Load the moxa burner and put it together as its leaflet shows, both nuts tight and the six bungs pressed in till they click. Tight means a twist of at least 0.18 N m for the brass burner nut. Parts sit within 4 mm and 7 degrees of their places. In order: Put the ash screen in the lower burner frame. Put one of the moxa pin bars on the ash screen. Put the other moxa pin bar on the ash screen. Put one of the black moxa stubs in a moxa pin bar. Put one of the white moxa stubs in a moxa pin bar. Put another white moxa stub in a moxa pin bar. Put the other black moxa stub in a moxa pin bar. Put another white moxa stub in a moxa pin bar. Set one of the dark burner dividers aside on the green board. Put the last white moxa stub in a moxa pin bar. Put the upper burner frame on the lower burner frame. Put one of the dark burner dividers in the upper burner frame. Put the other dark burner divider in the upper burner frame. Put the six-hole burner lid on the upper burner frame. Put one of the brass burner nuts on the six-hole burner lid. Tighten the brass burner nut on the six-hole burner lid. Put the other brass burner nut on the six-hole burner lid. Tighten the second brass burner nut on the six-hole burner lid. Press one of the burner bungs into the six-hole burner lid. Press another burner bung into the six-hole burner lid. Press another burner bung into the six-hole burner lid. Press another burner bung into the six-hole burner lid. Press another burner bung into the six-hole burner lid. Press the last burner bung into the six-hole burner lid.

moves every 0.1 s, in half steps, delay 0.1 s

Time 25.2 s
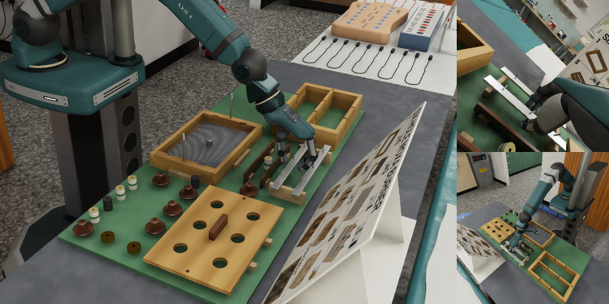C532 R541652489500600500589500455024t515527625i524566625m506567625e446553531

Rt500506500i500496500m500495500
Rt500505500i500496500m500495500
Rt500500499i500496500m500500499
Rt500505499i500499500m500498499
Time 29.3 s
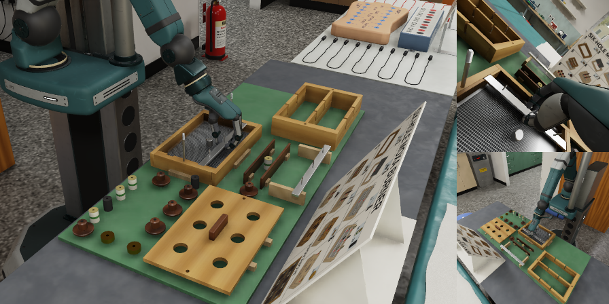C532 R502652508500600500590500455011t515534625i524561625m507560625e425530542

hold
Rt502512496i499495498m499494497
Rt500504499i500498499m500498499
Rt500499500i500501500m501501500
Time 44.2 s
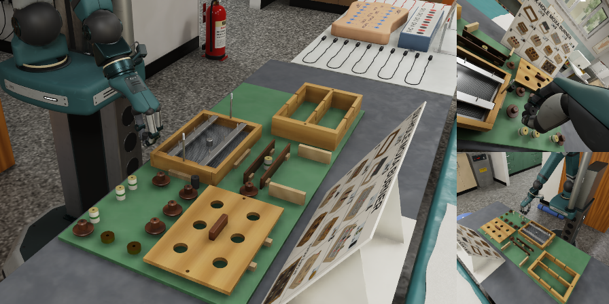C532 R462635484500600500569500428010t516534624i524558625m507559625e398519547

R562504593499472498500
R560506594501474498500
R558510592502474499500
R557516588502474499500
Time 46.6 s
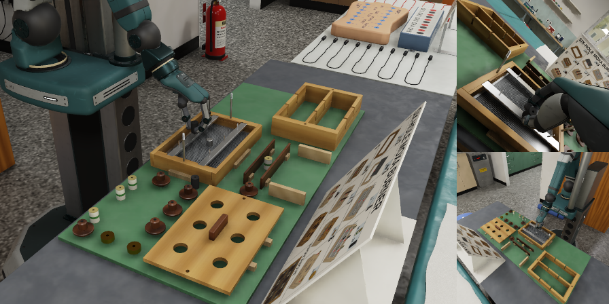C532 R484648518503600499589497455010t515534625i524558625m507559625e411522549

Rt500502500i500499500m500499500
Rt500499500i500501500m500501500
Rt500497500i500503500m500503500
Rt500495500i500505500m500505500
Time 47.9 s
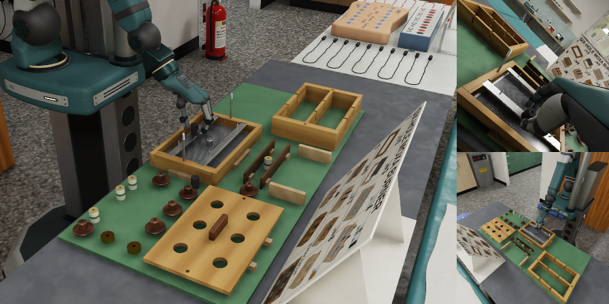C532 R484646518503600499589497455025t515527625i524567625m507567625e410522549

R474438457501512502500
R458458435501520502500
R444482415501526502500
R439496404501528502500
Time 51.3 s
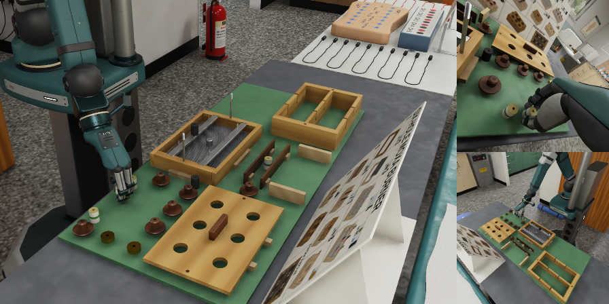C532 R448657464500600500552500415012t515533625i524560626m507560626e406529525

Rt500506498i499498499m500498499
R500496500t501508497i499497498m500497498
R501474504500498500500
R505448511i499496499
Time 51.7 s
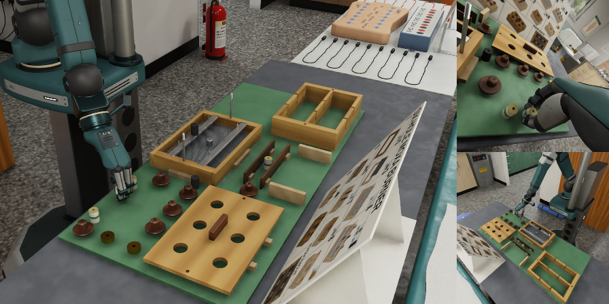C532 R448657464500600500552500415010t515534624i524559626m507560625e406529525

R516432531500492500500t500507498
R532428550500486500500
R543440569501482502500
R551460584502478501500
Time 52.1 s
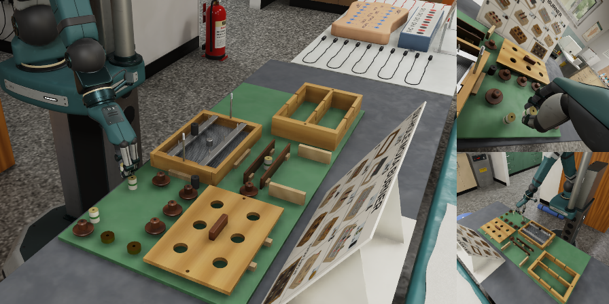C532 R452644470500600499557499418010t515535624i524559626m507560625e401522537

R558478592502474499500
R561490596502474499500
R562496595502472499500
R563498597502472499500
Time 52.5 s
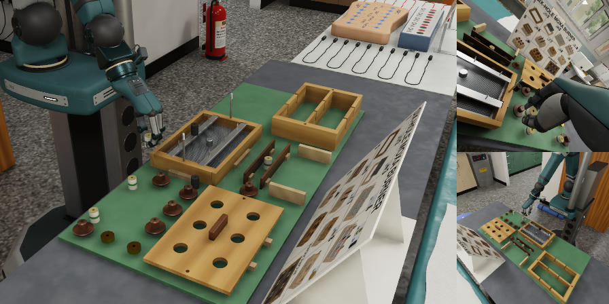C532 R463638488500600500571500429010t515535624i524559626m507560625e399519547

R562500600502470499500
R562502601501470498500
R562502601501472498500
R562504600502472499500
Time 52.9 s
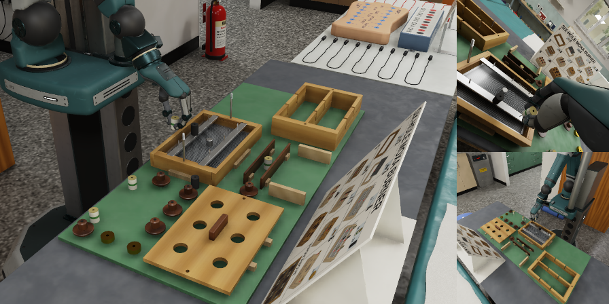C532 R475637507500600499584500446010t515535624i524559626m507560625e400519552

R562506600502472499500
R559510596502472499500
R546516579502478499500
R531520556502486499500
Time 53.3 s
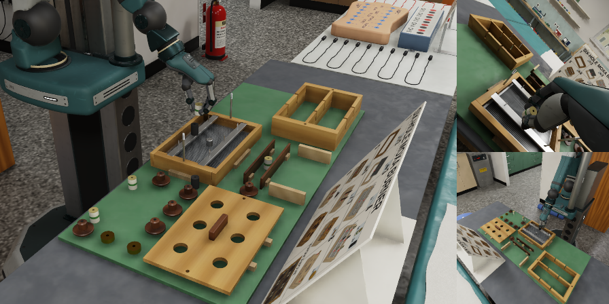C532 R487638526499600500594500465010t515535624i524559626m507560625e405520554

R517514533
hold
R502500506
hold
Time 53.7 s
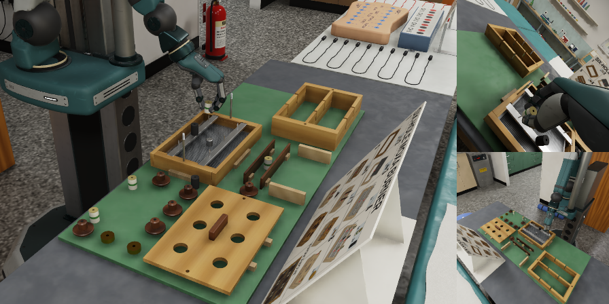C532 R491641534499600500596501471010t515535624i524559626m507560625e409521555

R502500501499498498500
hold
R500502500499500498500
R502506499499502496500
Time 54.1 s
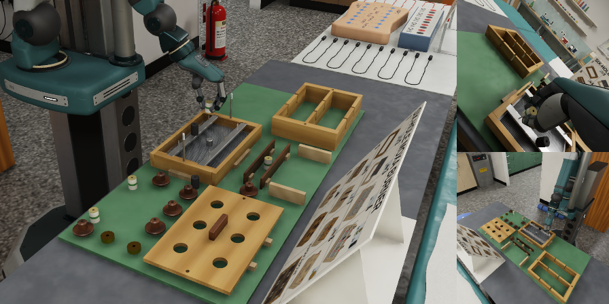C532 R492641534500600500596500471010t515535624i524559626m507560625e409521555

R502510499
R500514500499500498500
R500516500
R500518500
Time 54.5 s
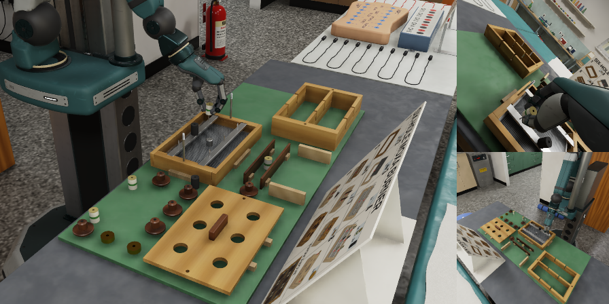C532 R492643534502600500596498471010t515535624i524559626m507560625e411521554

R500514500
hold
hold
hold
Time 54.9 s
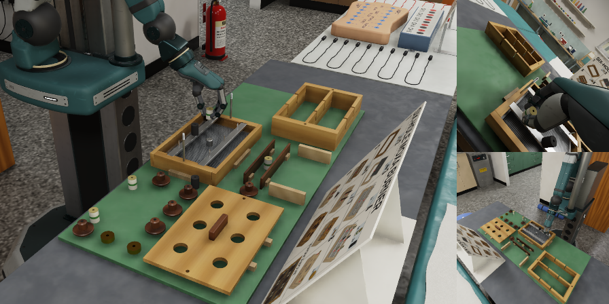C532 R492646534503600500596497471010t515535624i524559626m507560625e413522553

R500510500
R498518501
R500516500
R500508500t500505499i500497499
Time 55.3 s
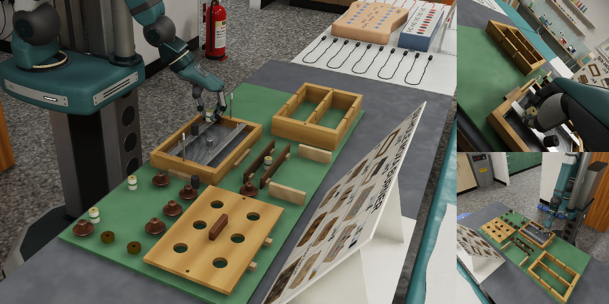C532 R492648534502600500596498471010t515535624i524559626m507560625e415523553

Rt500502500i500499500m500499500
Rt500499500i500501500m500501500
Rt500497500i500504500m500504500
Rt500495500i500506500m500506500
Rt500493500i500508500m500507500
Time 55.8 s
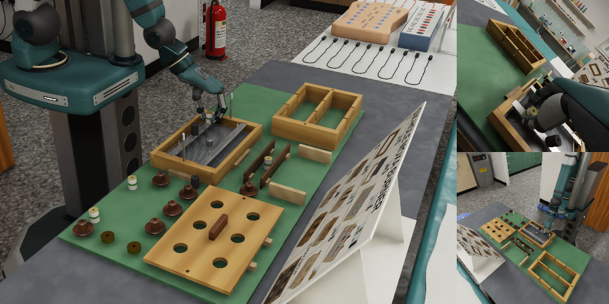C532 R492649534503600500596497471013t515533625i524560626m507561625e416523553

Rt500495500i500505500m500504500
Rt500498500
R500496500
R499474498
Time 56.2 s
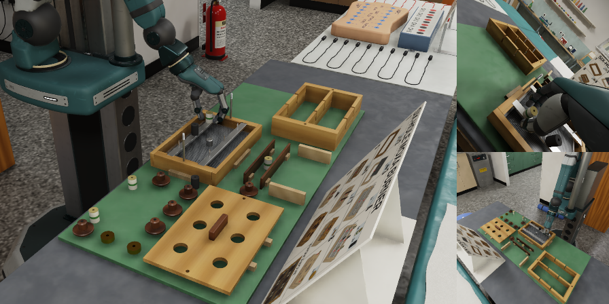C532 R492649534502600500596497471025t515527625i524567626m507567625e416523553

R497452497500502500500t500499500i500501500m500501500
R488442485500506500500
R479446466500510500500
R464466443500516500500
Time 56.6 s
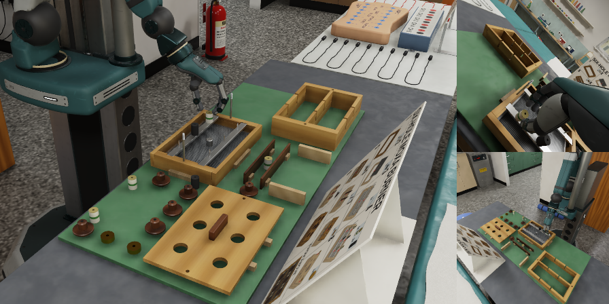C532 R491641532503600500595497469026t515527625i524568626m507568625e408520555

R453486424501522502500
R445496411501526502500
R442500408501528502500
R440500406501528502500
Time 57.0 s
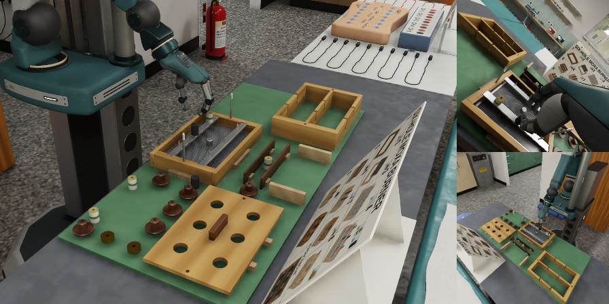C532 R482636518502600500589498455027t515526625i524568626m507568625e401518554

R439500404499528502500
R439502404499528502500
R439504404499528502500
R439510402499528502500
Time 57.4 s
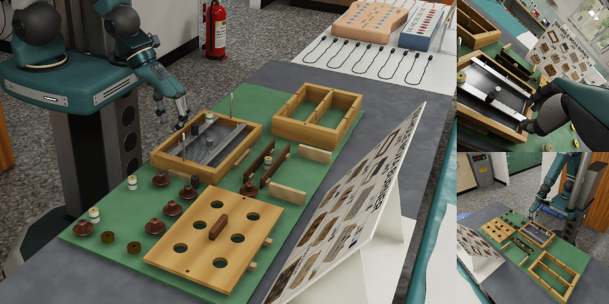C532 R470636499501600500578499437027t515526625i524568626m507568625e398518551

R438516405499526502500
R441530412498524501500
R448542423498522501500
R463550446500514500500
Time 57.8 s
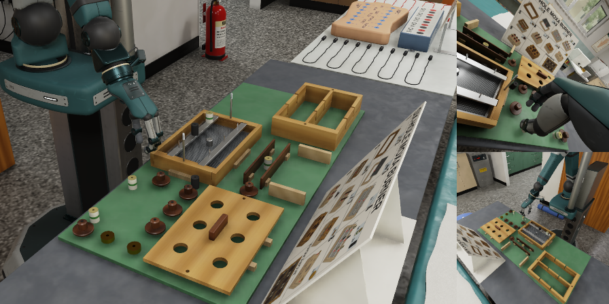C532 R458640481500600500564500424027t515526625i524568626m507568625e399520543

R478546471500508500500
R488528487
R494510493498500501500
hold
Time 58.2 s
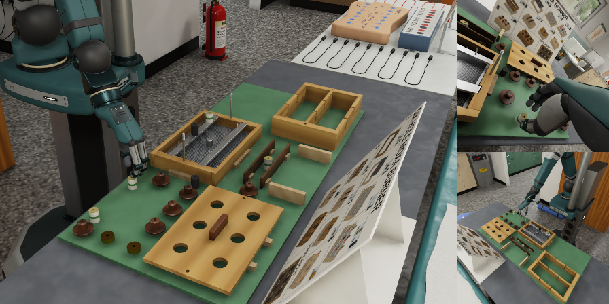C532 R453648473500600501559500419027t515526625i524568626m507568625e403523535

hold
hold
hold
R500522500
R498542501
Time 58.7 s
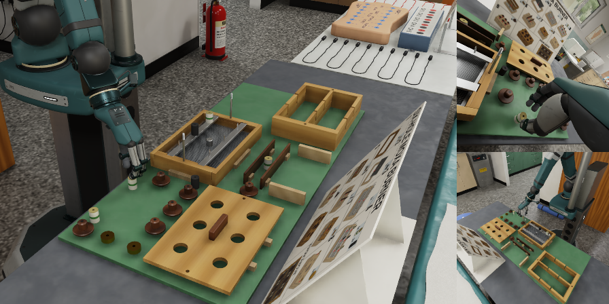C532 R453649473500600500559500419027t515526625i524568626m507568625e403524535

R500542500
R501530502
hold
R498504501
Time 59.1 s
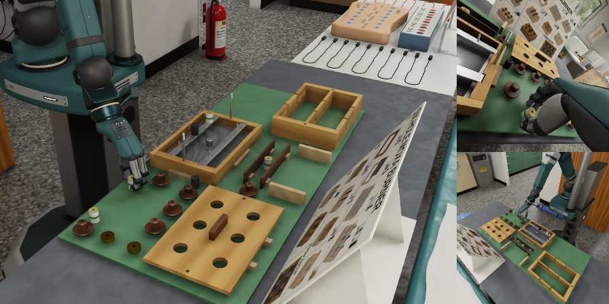C532 R453657473500600500559500419027t515526625i524568626m507568625e408527529

hold
R500500500t500506500i500494500m500495500
hold
Rt500506500i500493500m500495500
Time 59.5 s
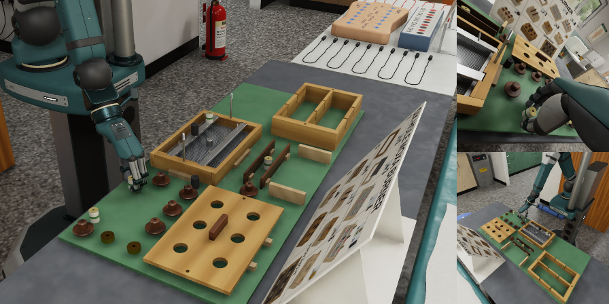C532 R453657473500600500559500419022t515529625i524565626m507566625e408527529

Rt500505500i500493500m500495500
Rt500505500i500493500m500495500
Rt500505500i500493500m500495500
Rt500503499i499497499m500499499
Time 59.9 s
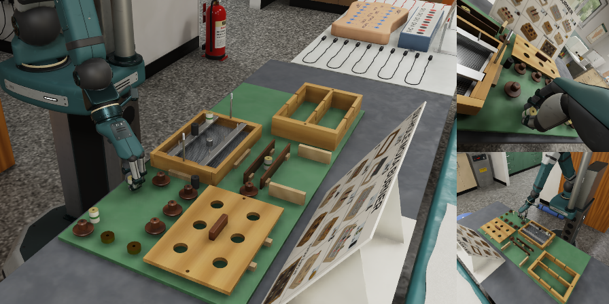C532 R453657473500600500559500419011t515533625i525558626m507560626e408527529

Rt501507497i498497498m499498498
R500486500t501508497
R502460501t501509498i499495499m500496499
R509432510500496500500
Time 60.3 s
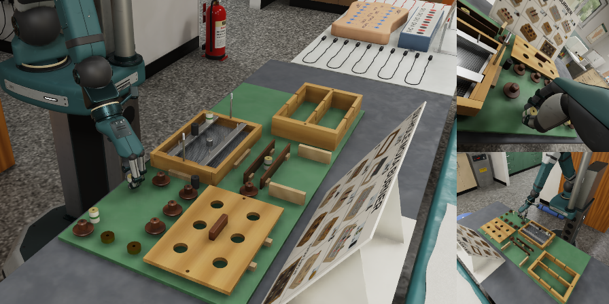C532 R453655473500600500559500419010t515535624i524558626m506560625e407527529

R520412522500492500500i499494498m500495499
R538410533500488500500
R556422549500482500500
R568444563502476501500
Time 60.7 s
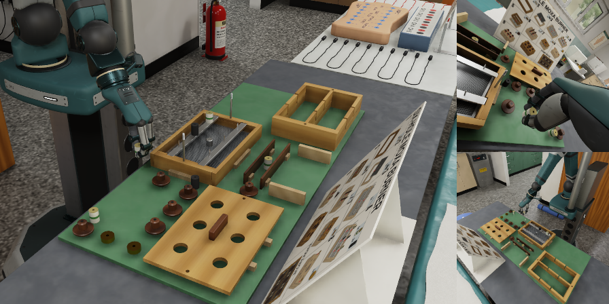C532 R459637478500600499565499424009t515534625i524557626m506559626e400520542

R579464572502474501500
R585480577502474499500
R588492580499472498500
R590500582499472498500
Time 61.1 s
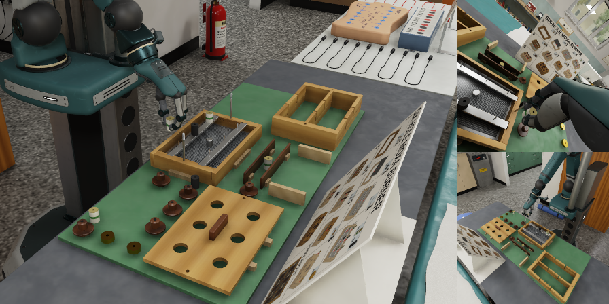C532 R475630493500600500578500437009t515534625i524557626m506559625e399519549

R588502582502474499500
R588504582502474499500
R589508584501474498500
R586520583501476498500
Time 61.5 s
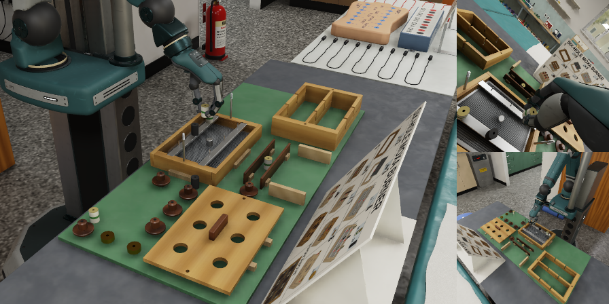C532 R493630509499600500589500454009t515534625i524557626m506559625e405520550

R581532578502478499500
R566544563502484499500
R542550543501490498500
R521540523
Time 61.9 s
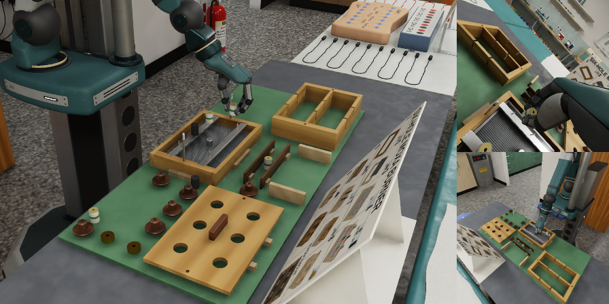C532 R508637522499600500594501467009t515534625i524557626m506559625e417524550

R507520513499498498500
R502506506
hold
hold
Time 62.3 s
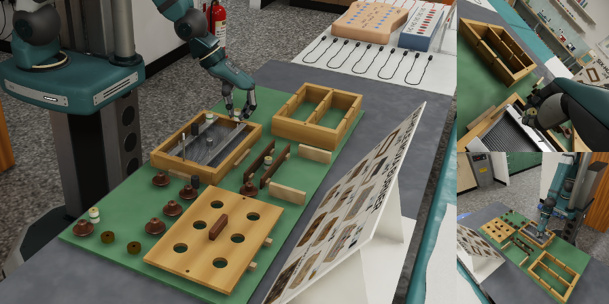C532 R510641524500600500595500468009t515534625i524557626m506559625e422527550

R502502501499496502500
R502506501495492505500
R502510501495492505500i499496499
R502514501497494503500
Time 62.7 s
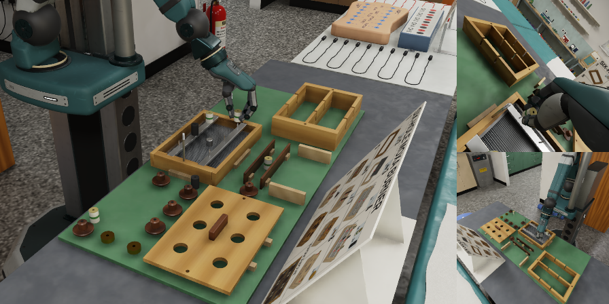C532 R510642525498600498596502472009t515534625i524557626m506559625e422527550

R501516502
R500518500
R500512500
hold
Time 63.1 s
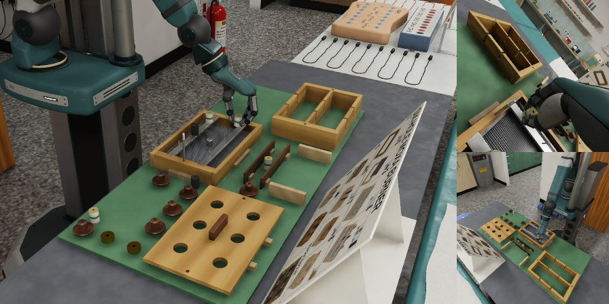C532 R510646525497600497597502474009t515534625i524557626m506559626e425528549

hold
R498508501
R500516500
R500514500
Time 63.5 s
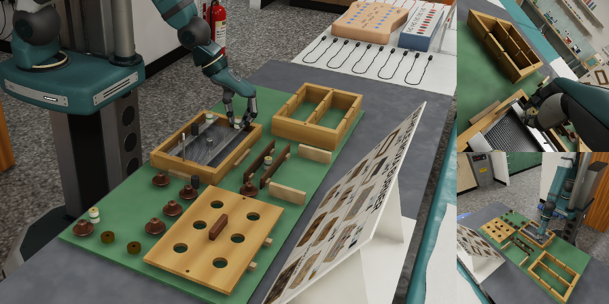C532 R510647525497600497596502474009t515534625i524557626m506559626e425529549

R500506500t500507498i500497499m500497499
Rt500502500i500499500m500499500
R500502500t500499500i500501500m500501500
Rt500497500i500503500m500503500
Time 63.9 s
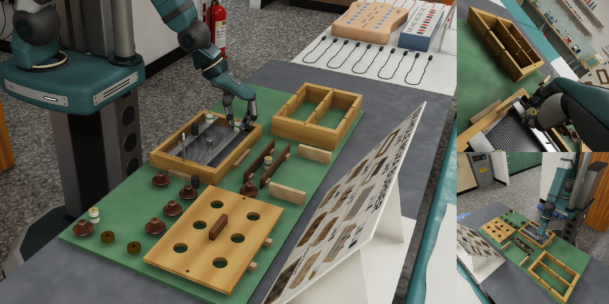C532 R510648525497600497596502474010t515533625i524558626m506560626e427530548

Rt500495500i500505500m500505500
Rt501492499i500511499m500509499
Rt501495499i499508499m500505499
Ri499504500m500502500
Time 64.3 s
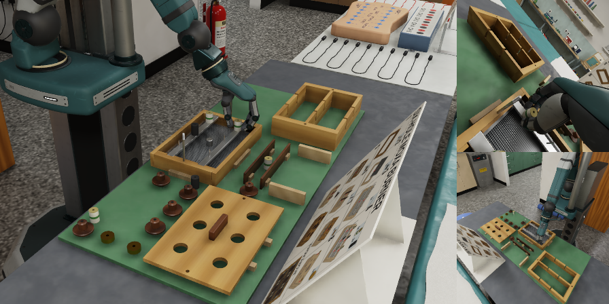C532 R510649525497600497596502474024t515527625i524565626m506567625e427530548

R500494500
R498474501t500501500i500499500
R497452497i500499500
R492442484500504500500t500505499i500497499m500498499
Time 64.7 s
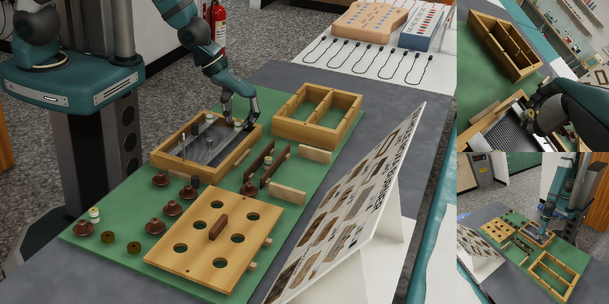C532 R510645525497600497596502474025t515527624i523567626m506567626e425529549

R484446465502510499500t499500500i500499500m500499500
R471464439502516499500t500500501
R462484419502522499500
R456496406501526498500
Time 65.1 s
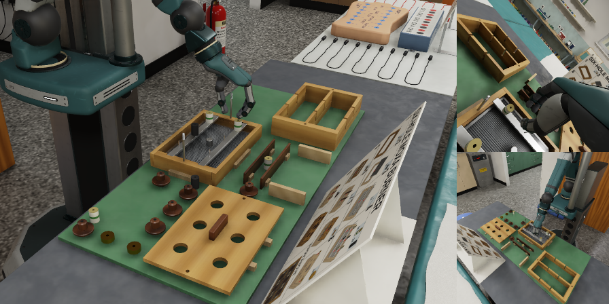C532 R506635515497600498594502465023t515528625i523566625m506566625e418525549

R453500401501526498500
R451500401499526498500
R452500399499524498500t500500499
R452502399500524500500
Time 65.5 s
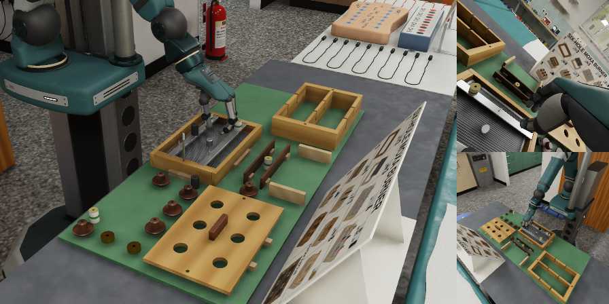C532 R496635495499600500585501448023t515528625i523566626m506566626e414524544

R454506405500524500500
R461522421499520498500
R473540443499514498500
R483550467
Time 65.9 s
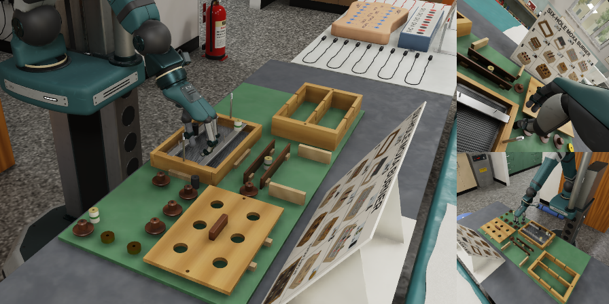C532 R488639478500600500576500435023t515528624i523566626m506566626e414526537

R490548486
R495530495
hold
hold
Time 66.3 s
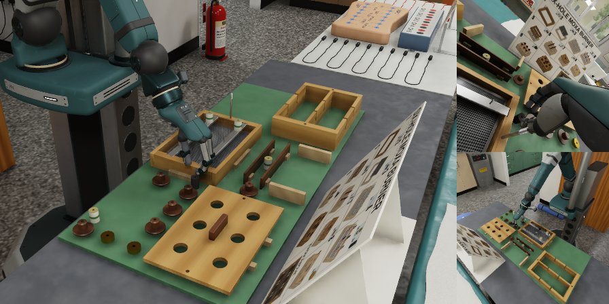C532 R487647475500600500575500433023t515528624i523566626m506566626e417530532

hold
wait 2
R501522502
R501542502
R500542500
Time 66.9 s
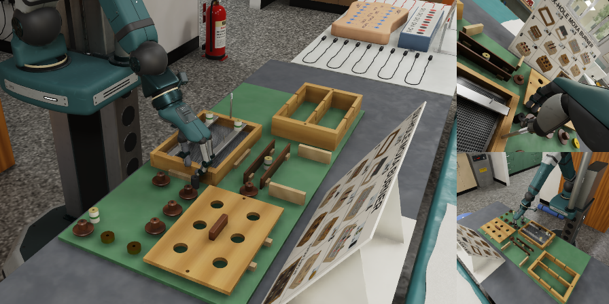C532 R486648475500600500575500433023t515528624i523566626m506566626e418531531

R500528500
R500512500499502498500
R500504500
R498500501500500500500
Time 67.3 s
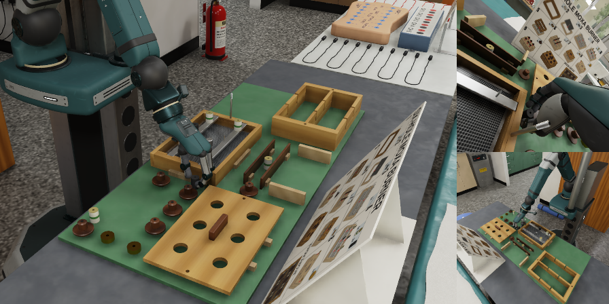C532 R487655475500600500574500433023t515528624i523566626m506566626e421534528

Rt500504500i500495500m500495500
hold
Ri500494500m500494500
Rt500503501i500494500m500494500
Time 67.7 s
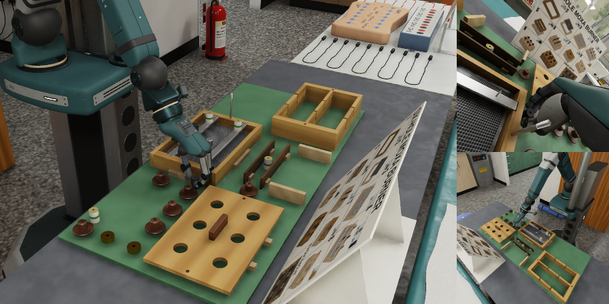C532 R486655475500600500574500433017t515530624i524562626m506563626e421534528

Rt500503501i500494500m500494500
Rt500499500m500499500
Rt500504498i500498499m500498498
Rt501508497i499498498m500498498
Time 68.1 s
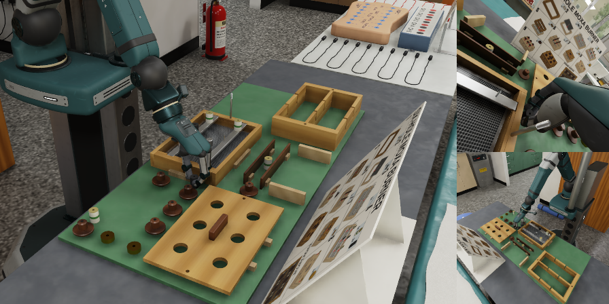C532 R487655475500600500574500433012t515531625i524557626m506558626e421533528

R500496500t501508498i500499499
R500474500t501506499
R501450502i500497499m500497499
R502432506i499496499
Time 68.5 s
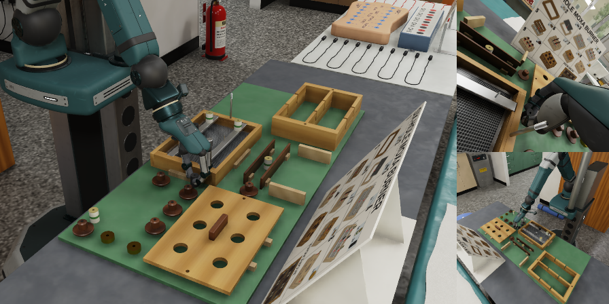C532 R487653475500600500574500433011t515533624i524558626m506558625e420532529

R506428513500498500500
R515446533500492500500
R525472555501486502500
R535490578501482502500
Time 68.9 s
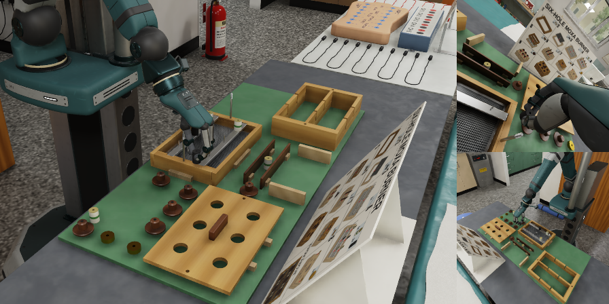C532 R488639479501600500576499435010t515532624i524557626m507558625e414527536

R541498593500480500500t501506498
R545502598500478500500
R544504594500478500500t501507498i499496499
R535506576502482499500m500497499
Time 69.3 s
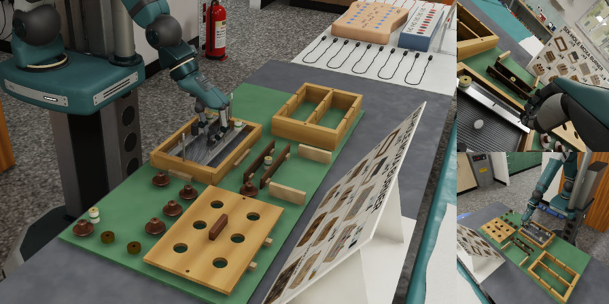C532 R496638496500600500585500447010t515533624i524557626m507558625e415525542

R525506555502488499500
R515504531
R506502515
R502500506
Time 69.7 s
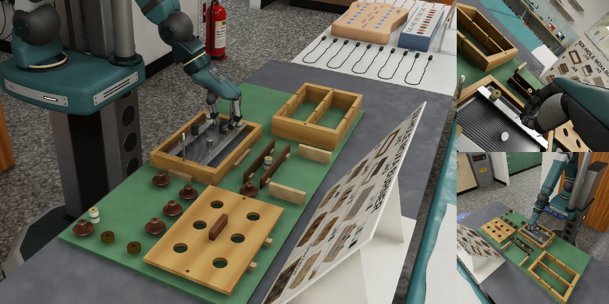C532 R501639508500600500590500455010t515533624i524557626m507558625e417525546

hold
hold
R501500498503506497500
R503500497505510495500
